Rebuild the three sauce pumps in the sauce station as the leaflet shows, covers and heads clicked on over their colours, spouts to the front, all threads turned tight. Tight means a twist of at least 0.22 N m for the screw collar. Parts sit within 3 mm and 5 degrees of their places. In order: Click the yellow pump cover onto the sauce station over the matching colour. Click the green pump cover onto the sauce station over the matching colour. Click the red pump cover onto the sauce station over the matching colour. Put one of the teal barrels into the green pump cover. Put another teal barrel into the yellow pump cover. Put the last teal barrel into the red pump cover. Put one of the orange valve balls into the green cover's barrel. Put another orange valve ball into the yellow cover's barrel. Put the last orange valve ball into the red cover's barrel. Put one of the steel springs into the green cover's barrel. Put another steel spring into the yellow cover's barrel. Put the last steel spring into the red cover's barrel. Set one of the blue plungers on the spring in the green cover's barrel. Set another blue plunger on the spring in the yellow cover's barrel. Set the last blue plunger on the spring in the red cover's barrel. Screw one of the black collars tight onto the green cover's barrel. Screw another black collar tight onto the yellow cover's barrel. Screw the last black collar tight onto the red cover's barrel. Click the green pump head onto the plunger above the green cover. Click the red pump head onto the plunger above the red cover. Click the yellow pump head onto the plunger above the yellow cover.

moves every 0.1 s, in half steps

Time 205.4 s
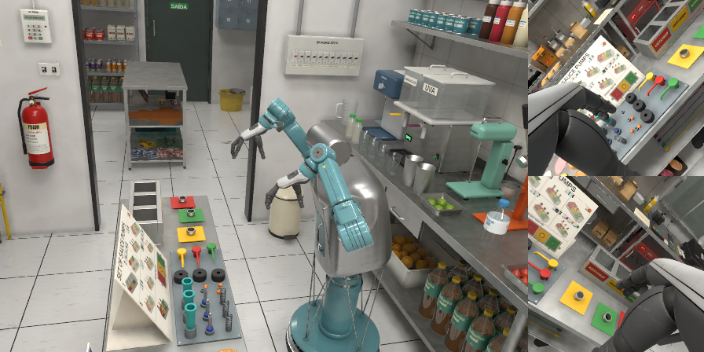C525 R496667652500600500401500490096t515488623i521606624m504606625e531645722 L531680580500600500600500510096t515512623i521394624m504394625e581674529

hold
R503494500 L502494499
R503482500e497492497 L503482500e486494501
R506466501e496482495 L504468502e478482502
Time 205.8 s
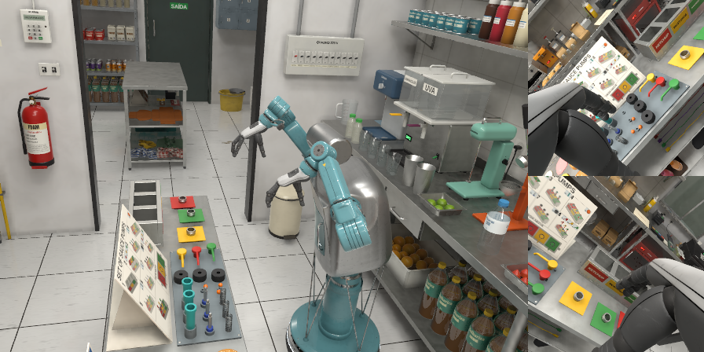C525 R497664652500600500401500490096t515488623i521606624m504606625e531645722 L531677580500600500600500510096t515512623i521394624m504394625e580674529

R506452501500500503500e502470493 L504456502498500501500e483470504
R503444500e508464491 L503446500e481466508
R500448500500500500500e511464491 L502448499500500500500e484464508
R497458500e508466494 L500456500e491466508
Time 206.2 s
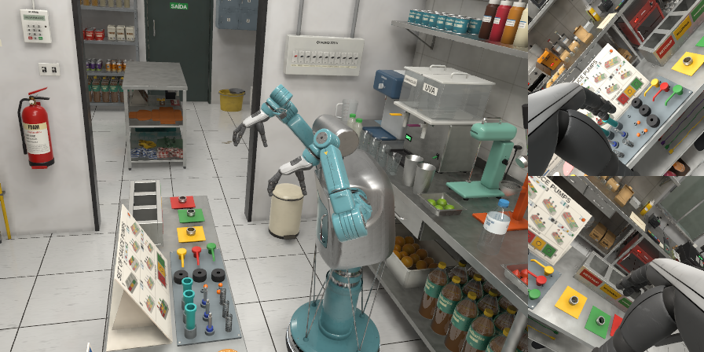C525 R497653652499600500400499490096t515488623i521606624m504606625e532637720 L532666580499600500600501510096t515512623i521394624m504394625e576667531

R500462500e507466496 L500460500e497468505
R500460500e509464495 L498458501e495466507
R499462498e509466495 L498462501e497468505
R497464500e507466496 L497464500e498468504
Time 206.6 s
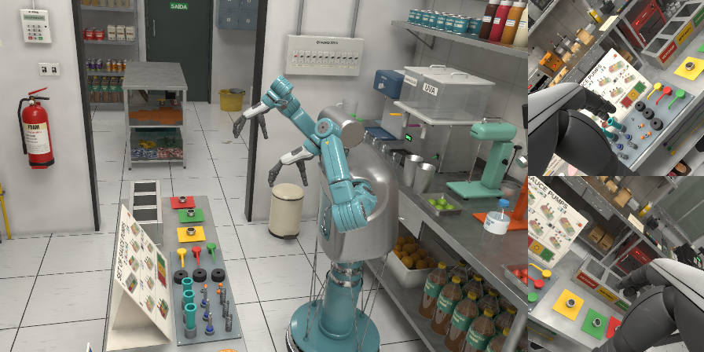C525 R497645652499600500401499490096t515488623i521606624m504606625e534630719 L532659580499600500600501510096t515512623i521394624m504394625e575659532

R497462500e507466496 L497462500e501466504
R497464500e506466495 L497464500e504466505
R497478500e502472499 L497476500e510470500
R496492498502500499500e498486501 L496490498
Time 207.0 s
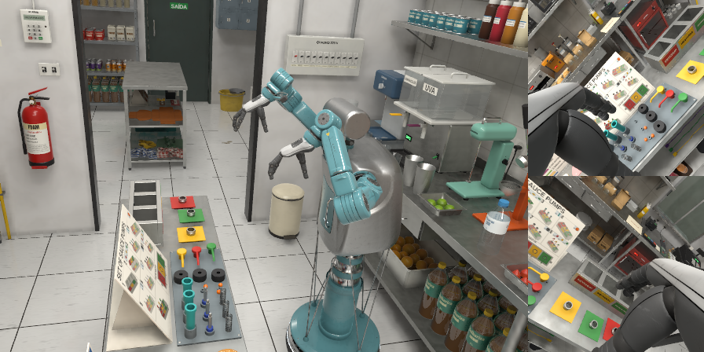C525 R497638652499600500401499490096t515488623i521606624m504606625e535623719 L531652580499600499600501510096t515512623i521394624m504394625e576652533

hold
R497502500 L499502498502500499500
hold
L501498502500500500500
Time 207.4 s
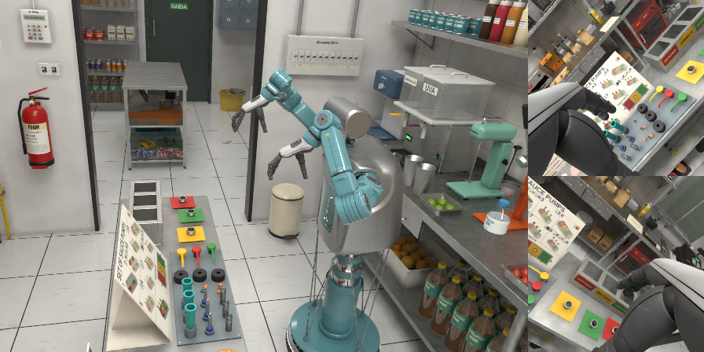C525 R496639652500600500400500490096t515488623i521606624m504606625e535623719 L531652580500600500600500510096t515512623i521394624m504394625e577652532

hold
B503497501
B509491504
B516485507
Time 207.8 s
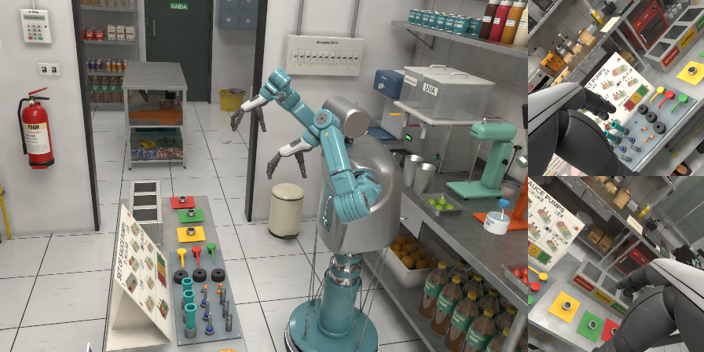C525 R494638653500600501401500489096t515488623i521606624m504606625e533623720 L529652581500600500599500511096t515512623i521394624m504394625e576652534

R495500504499500498500 B522479510
R497500503 B528473512
B533469514
B537465516
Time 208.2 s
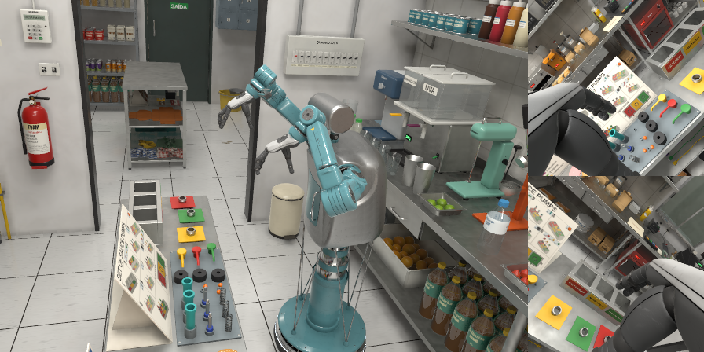C525 R480638659500600500401500485096t515488623i521606624m504606625e518623727 L518652589500600500599500515096t515512623i521394624m504394625e567652542

B541461518
B545458519
B547456520
B549454521
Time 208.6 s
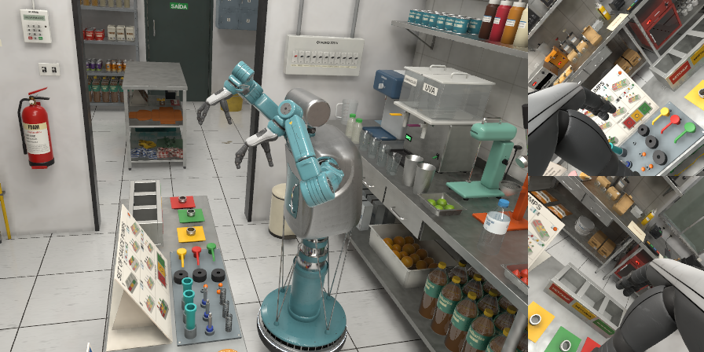C525 R457639668500600500402500479096t515488623i521606624m504606625e492623737 L500652600500600500598500521096t515512623i521394624m504394625e553652556

B549454522
B549454521
B548455520
B546457520
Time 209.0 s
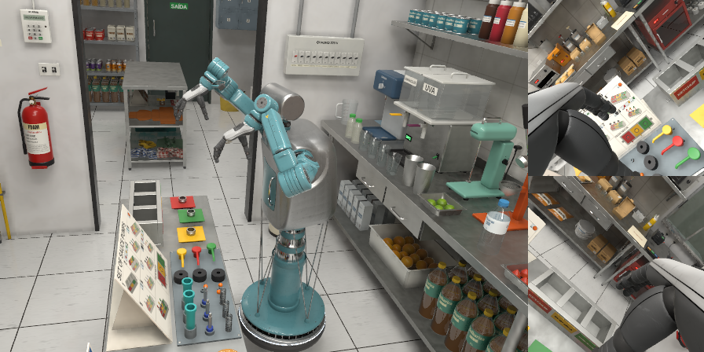C525 R433639675500600500404500473096t515488623i521606624m504606625e464623746 L480652610500600500596500527096t515512623i521394624m504394625e536652570

B543460519
B540463517
B536466516
B530471514
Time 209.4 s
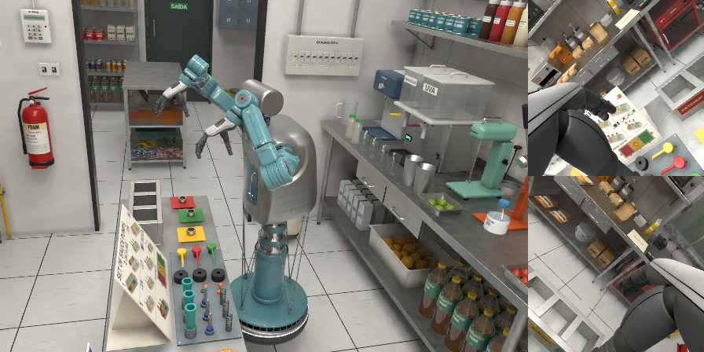C525 R416639679500600500405500468096t515488623i521606624m504606625e439623752 L465652617500600500595500531096t515512623i521394624m504394625e521652580

B525476511
B519481508
B513487506
B507494503
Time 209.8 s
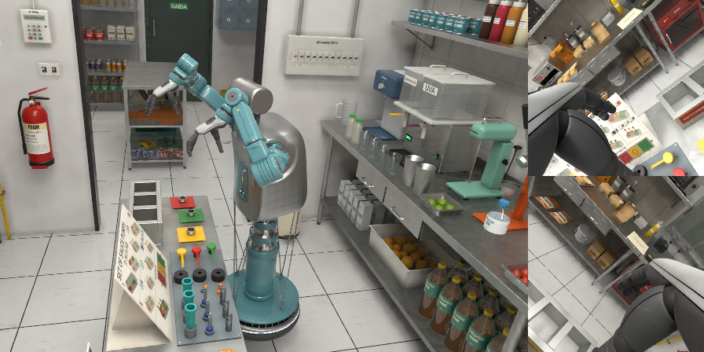C525 R405639682500600500406500466096t515488623i521606624m504606625e427623755 L456652620500600500594500534096t515512623i521394624m504394625e513652585

hold
hold
hold
hold
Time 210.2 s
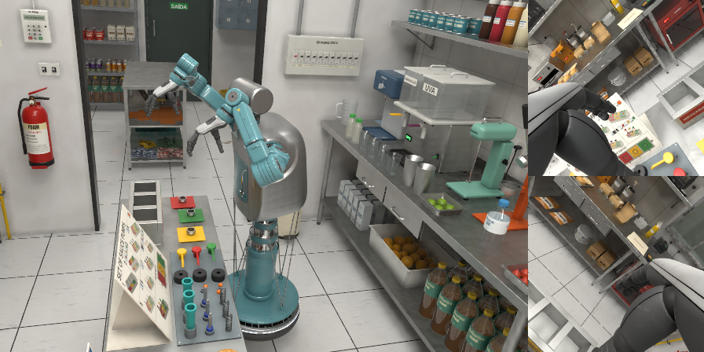C525 R405638681500600500406500466096t515488623i521606624m504606625e426623755 L457652620500600500594500534096t515512623i521394624m504394625e513652585

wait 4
Li501500500
Li502500500m501500500
Lm502500500
Li502500500
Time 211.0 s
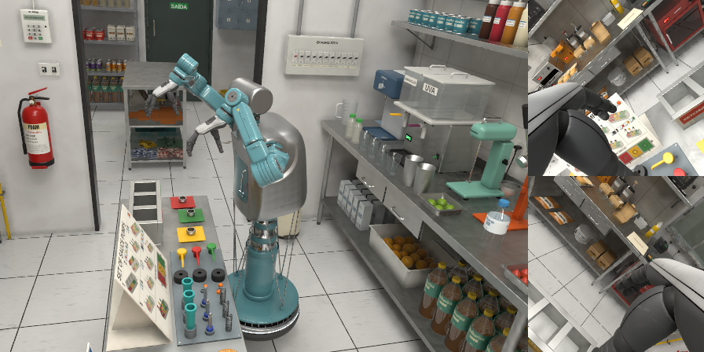C525 R405639681500600500406500466096t515488623i521606624m504606625e426623755 L457652620500600500594500534096t515512623i523395624m505394625e513652585

hold
hold
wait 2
R498500520e501494523 L486516496500502500500t500495501i500508501m500506500e509504498
R493500542e498490548 L471534493500506500500t500490501i500514501m500511500e513510494
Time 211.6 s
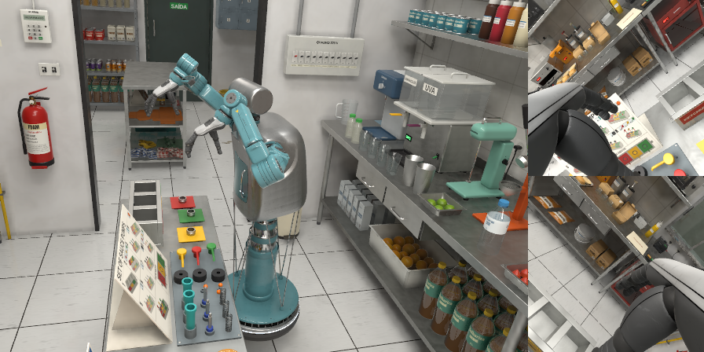C525 R405639684500600500406500466096t515488623i521606624m504606625e426622757 L455654619500600500594500533096t515510624i524399625m506397625e514652585

R489500569e492496569 L455552493500510500500t500489501i500514501m500512500e509522492
R488500585 L445566491500512500500t500487500i500511500m500512500
R486500592 L438580491500512500500t500488500i500510500m500512500
R487498594e499506589 L441588497501514502500t500488500i500504500m500511500
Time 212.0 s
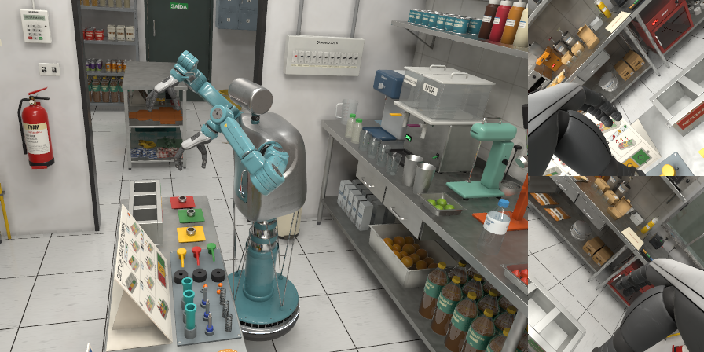C525 R402639702500600500406500466096t515488623i521606624m504606625e424623773 L443669618501600500597499525066t515494624i524415626m506412625e514658584

R487498594e510504590 L450592505501514502500t500494500i500504500m500505500
R488498595e510510585 L461592512501512502500t500499500i500500499m501500500
R487500594e507522580 L471594524498514501500t500491500i500506500m500504500
R486500592e507526575 L481594534498514501500t500499500i500501500m500502500
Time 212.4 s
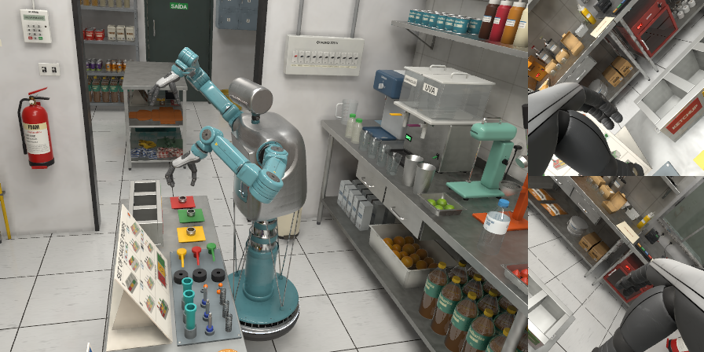C525 R399639722500600500406500466096t515488623i521606624m504606625e426626792 L435689622500600499599500514055t515487624i524418625m506417625e513665583

R487500594e510530572 L494592544501514502500t500491499i500505500m500505499
R487500594e515528568 L507588549501512502500t500503500i500499500m501500500
R487500594 L515588553500512500500m500499500
R487500594 L517590556500514500500
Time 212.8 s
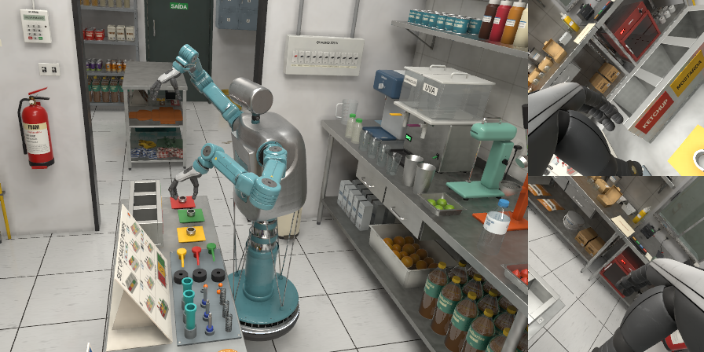C525 R397639742500600500406500465096t515488623i521606624m504606625e429632807 L437708632500600500600500505055t515488624i524418625m507418625e513672583

R487500594 L516594551500514500500t500502500
R486498592 L516598544500514500500
R486498592 L513600538502514499500
R487500594 L511602529503514500500
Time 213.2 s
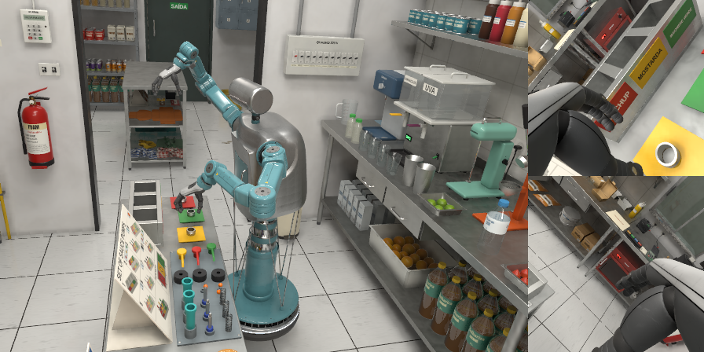C525 R394638762500600500406500466096t515488623i521606624m504606625e433640819 L440729641500600500600500495056t515489624i524418625m506417625e511681583

R487500594 L507596518501514502500
R487500591 L503586510500512500500
R489500574 L501566504
R492500553 L501546502
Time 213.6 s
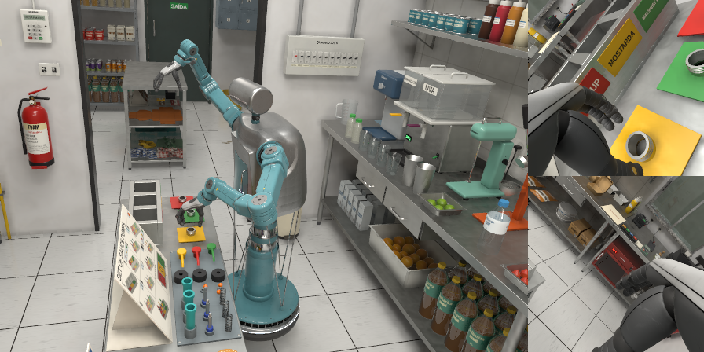C525 R392639780500600500406500466096t515488623i521606624m504606625e437646826 L440746644500600500599500488056t515489624i524418625m506417625e512689585

R496500527 L500524497
R499500508
L500500500
hold
L498502501t500497500i500503500m500503500
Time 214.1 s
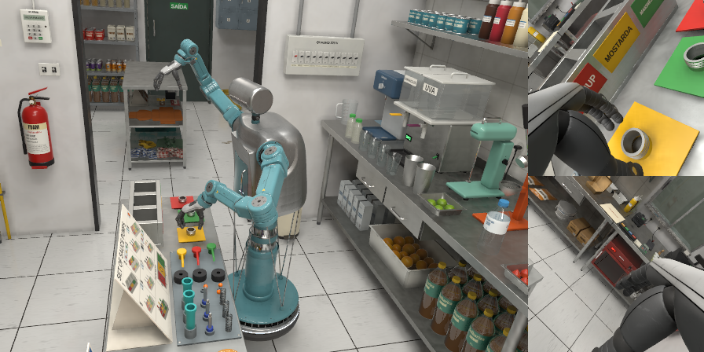C525 R391639782500600500406500466096t515488623i521606624m504606625e438647827 L441748643500600500599500488056t515489624i524418625m506417625e512690585

L497514503t500495500i500505500m500505500
L497526505t500495500i500505500
L499528506t500495500i500505500m500505500
L500524503t500496500i500505500m500505500
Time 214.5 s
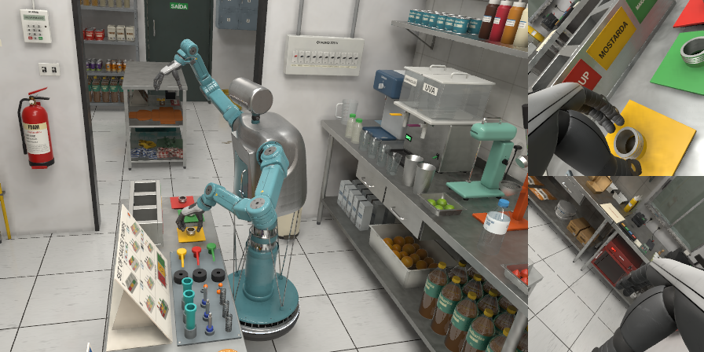C525 R391639782500600500406500466096t515488623i521606624m504606625e438647827 L440752644500600500599500488046t515484624i524423625m506422625e511693586

L500518500t500496500i500505500m500505500
L500512500t500496500i500505500m500505500
Lt500496500i500505500m500505500
Lt500496500i500505500m500505500
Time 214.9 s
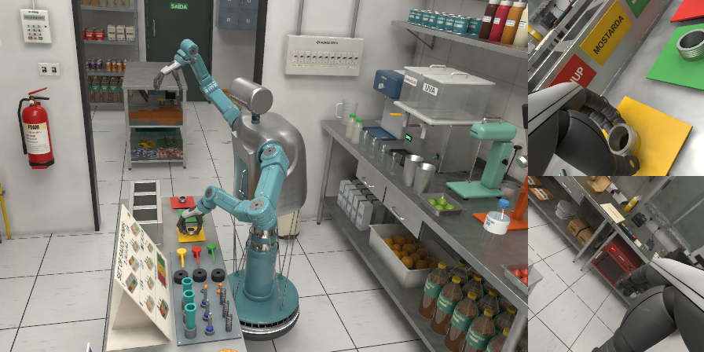C525 R391638782500600500406500466096t515488623i521606624m504606625e438647827 L440755644500600500599500488036t516479624i524429625m506428625e511694586

L500500500t500496500i500501500m500505500
Lt500499500m500505500
Li500501500m501500500
L500498500t500490498i499507499m500504499
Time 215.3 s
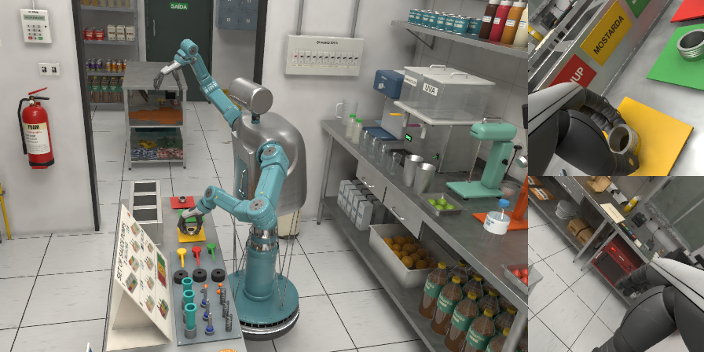C525 R391638782500600500406500466096t515488623i521606624m504606625e438647827 L440755644500600500599500488033t516479625i524430626m507432626e511694586

L500480500t501482496i499510498m500507497
L498458501t501480495i499510498m499508497
L494434502t502480495i499511497m500509496
L490416503t502479495i498512497m500510497e485460491
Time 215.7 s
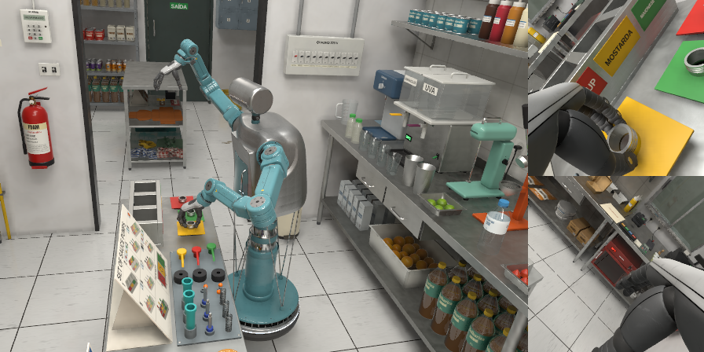C525 R391638782500600500406500466096t515488623i521606624m504606625e438647827 L439745645500600500599500488029t515476624i524431626m506433625e511691585

Re508494504 L479406507498502501500t502477493i498513496m500511496
L467406514t503474492i498514496m499512496
L453420521m499512495
L436438527
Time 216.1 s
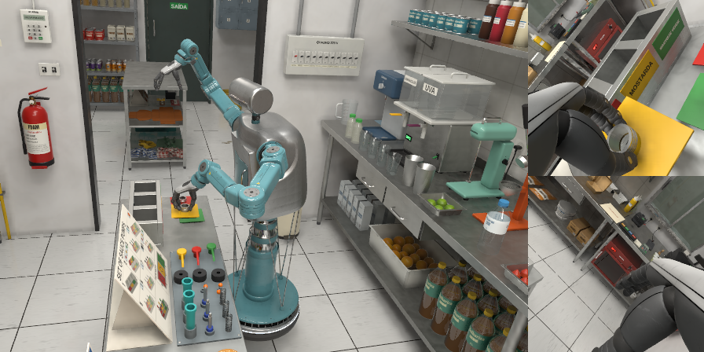C525 R391638782500600500406500466096t515488623i521606624m504606625e439646827 L433728647500600500599500487028t515476624i524432625m506433625e502683586

L420456532
L410468535
L405476539500502500500
L401480540e416488552
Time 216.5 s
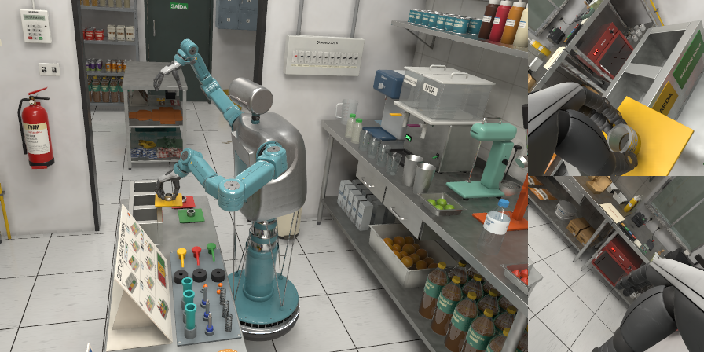C525 R391638782500600500406500466096t515488623i521606624m504606625e439646827 L412720656501600500599499486028t515476624i525432625m506433625e483682594

L399482542e419486556
L401484540e428490560
L410498538e439498558
L423512532e452504552
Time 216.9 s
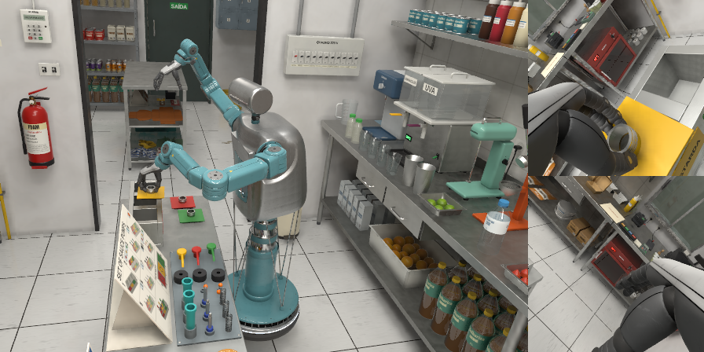C525 R391639782500600500406500466096t515488623i521606624m504606625e439646827 L392718665501600500599499486028t515476624i525432625m506433625e467679607

L450528518e474510532
L475532508e491516515
L493522501500502503500
hold
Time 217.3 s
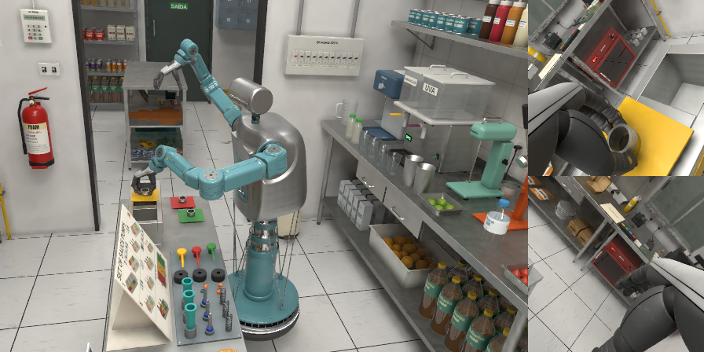C525 R391638782500600500406500466096t515488623i521606624m504606625e439646827 L387723666500600500599500485028t515476624i525432625m506433625e464682612

L502502499501500502500
hold
hold
L497508497504496499500
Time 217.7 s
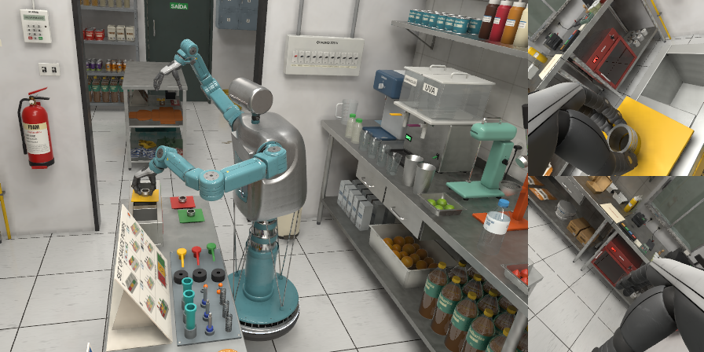C525 R391639782500600500406500466096t515488623i521606624m504606625e439646827 L387723666500600500599500486028t515476624i525432625m506433625e464682612

L496516495507492499500
L496518495506494498500
L499516498
L500516500500500500500
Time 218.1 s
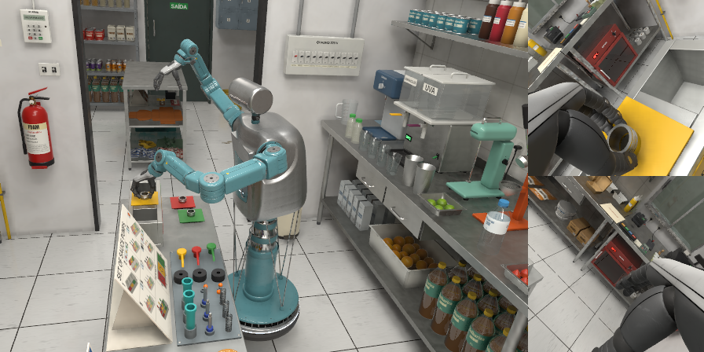C525 R391639782500600500406500466096t515488623i521606624m504606625e439646827 L387727666501600504599500489028t515476624i525432625m506433625e464685612

L500518500
L500518500
L500522500t504474492i497514496m500511496
L500528500
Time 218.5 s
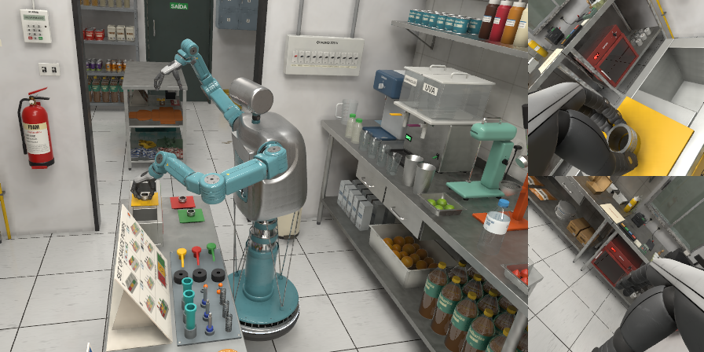C525 R392638782500600500406500466096t515488623i521606624m504606625e439646827 L387729666499600504599501489028t515476624i524432625m506434624e465686612

L502534499
L502534499t502473492m500511496
hold
hold
L502518499t501486497i499507498m500506498
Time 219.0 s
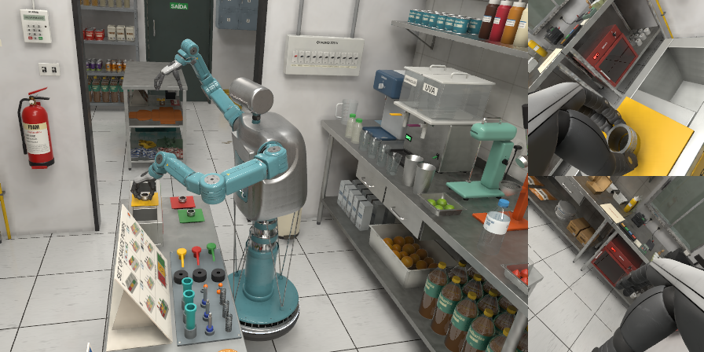C525 R392638782500600500406500466096t515488623i521606624m504606625e439646827 L387729666500600504599501489028t515476624i524432625m506434624e465686612

L502502499t501500500i500500501m500501500
L502498499t500501500i500499500m500499500
L502494499t500502500i500499500m500498500
L503476500500496500500i500498500m500498500
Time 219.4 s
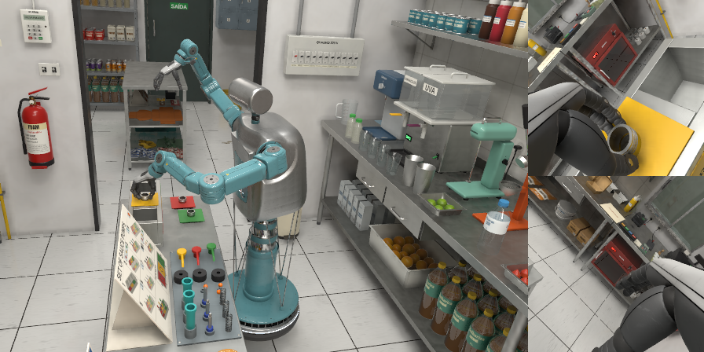C525 R391639782500600500406500466096t515488623i521606624m504606625e439646827 L387728666501600504599500490033t515479624i524429626m506431625e464686612

L507456502500494500500t500502500i500498500m500498500
L526452510498494501500t500507500i500492500m500491500e502470490
L547462516498492501500t500510500i500488499m500486500
L568486522499488498500i500490499m500489500
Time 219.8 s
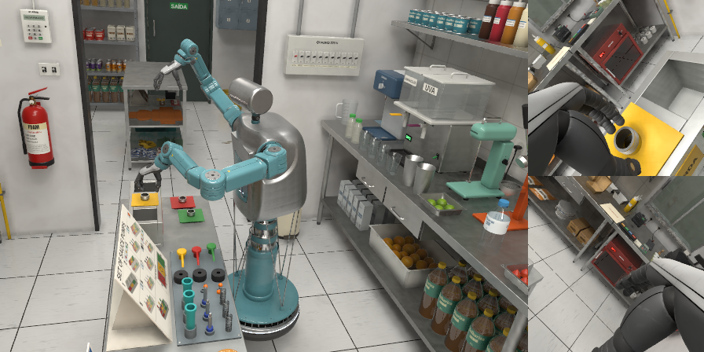C525 R391638782500600500406500466096t515488623i521606624m504606625e439646827 L394719668500600503600501495050t515486624i524420625m506421625e465681610

L583512528499486498500i500495500
L591530531497486500500
L594538532499486498500
L594540532499486498500e503522503
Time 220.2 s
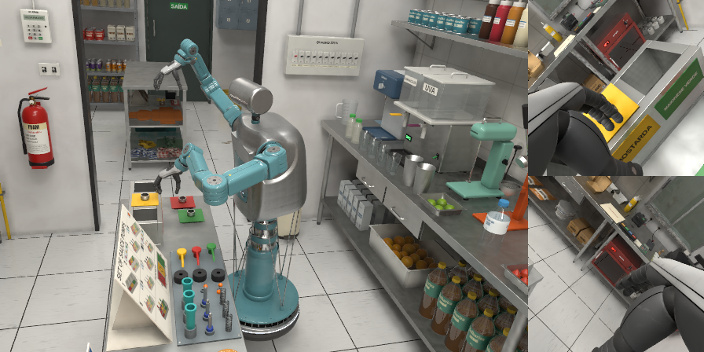C525 R391638782500600500406500466096t515488623i521606624m504606625e439646827 L413725675499600502600501506056t515489624i524417626m506418625e468685608

L592544533499486498500e498524510
L588550531499486498500
L581560529497484497500
L560568523497486497500
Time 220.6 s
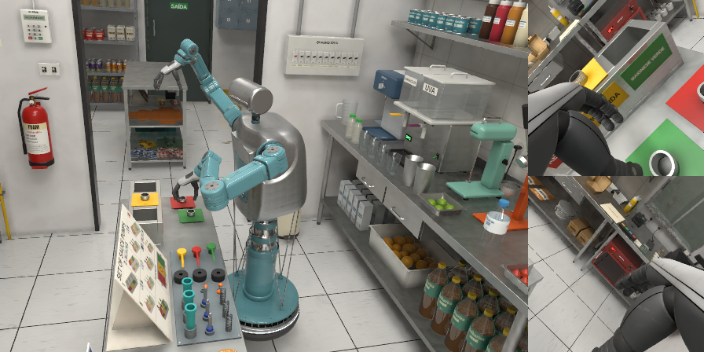C525 R391638782500600500406500466096t515488623i521606624m504606625e439646827 L431737681500600501598500517056t515489624i524417626m506418625e467692611

L538568515499490498500
L521558506499492498500
L510542502499494498500e502520509
L503524500e499506506
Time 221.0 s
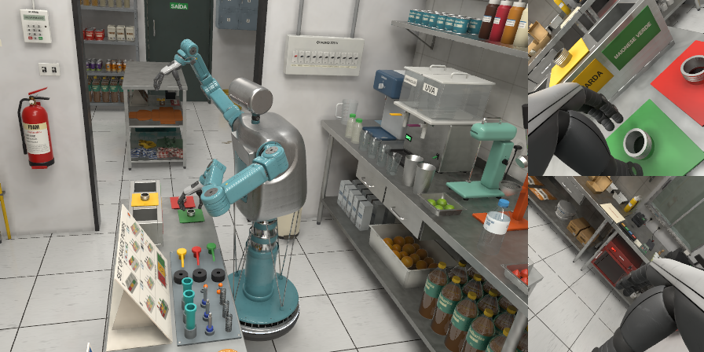C525 R391639782500600500406500466096t515488623i521606624m504606625e439646827 L435747682500600500597500523056t515489624i524417626m506418625e468701614

hold
hold
hold
L497514505t500493500i500505500m500505500
L494526508
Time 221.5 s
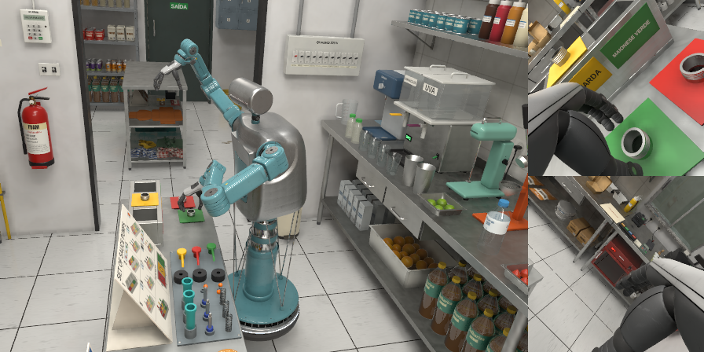C525 R391638782500600500406500466096t515488623i521606624m504606625e439646827 L435749682500600500597500523055t515488624i524418626m506418625e468701615

L495530507i500505500
L497526503t500496500i500505500m500505500
L500518500t500496500i500506500m500505500
L500512500i500506500
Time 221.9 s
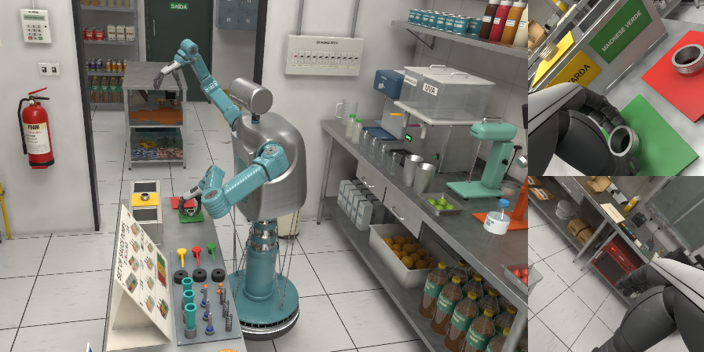C525 R391638782500600500406500466096t515488623i521606624m504606625e439646827 L434754683500600500597500522041t515481624i524425626m506425625e469704616

Lt500496500i500506500m501505500
Lt500496500i500506500m501505500
Lt500496500i500506500
Lt500501500i500501499m500505500
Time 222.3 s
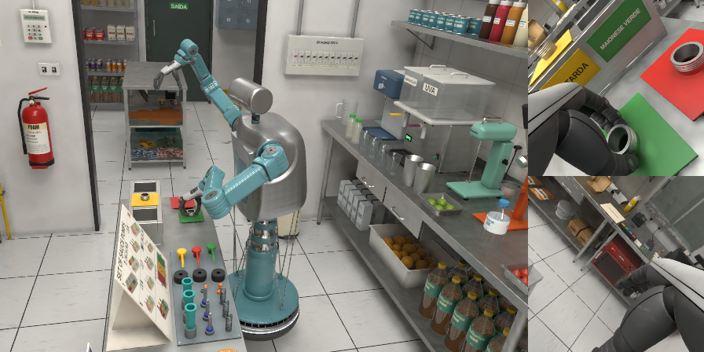C525 R391638782500600500406500466096t515488623i521606624m504606625e439646827 L434755683500600500597500523032t515478625i524431626m507430625e469704616

Lm500505500
L500498500t501493499i499505499m499502500
L500482500t501482496i499510498m499504498
L500462500t501481496m499504498
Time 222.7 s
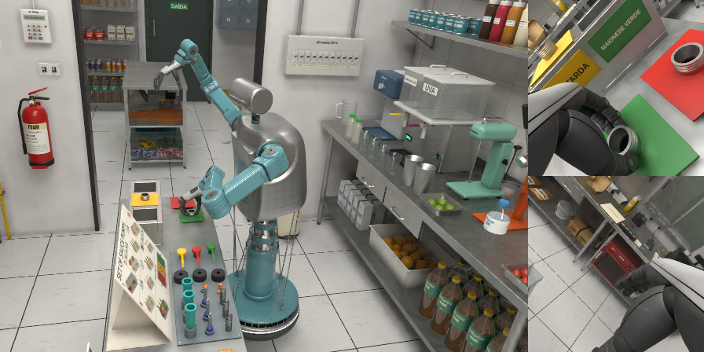C525 R391639782500600500406500466096t515488623i521606624m504606625e439646827 L434754683500600500597500523031t515478624i524432626m506432626e469704616

L496438501t501481495i499511497m500506497e484466500
L487422503t502480495i498512497m500508497e477456503
L474414506500502500500t503478494i498513497m500509497e472452507
L461416509t503476493i498515496m500510496e472452513
